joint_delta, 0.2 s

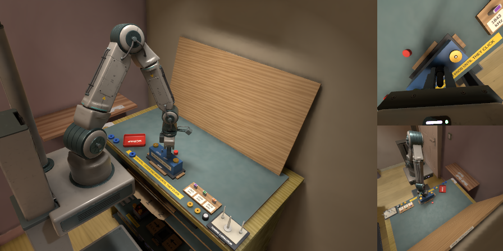R joints -17 31 -26 134 38 22 -1, 414 -35 914, 0 1 -100, -65 -76 0, 18. Torso joints 595. Base. Camera -179 -739 1700, 59 58 -56, 73 -68 7

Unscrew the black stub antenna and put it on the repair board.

R570485579503404471288482 B500500500
